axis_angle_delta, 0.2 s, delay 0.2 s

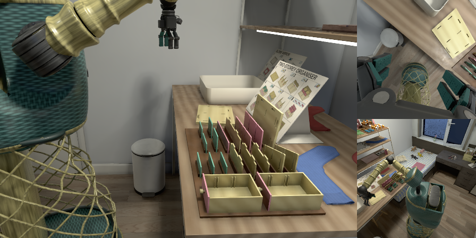R 620 147 323, 0 0 -100, 0 -100 0, 112. Base. Camera 100 -1079 460, 40 84 -37, 91 -42 1

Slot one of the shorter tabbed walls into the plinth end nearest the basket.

position: -0.2 0.0 0.1; rotation: -0.38 -0.92 0.01 0.2
base: 4.7 -0.4 -9.4
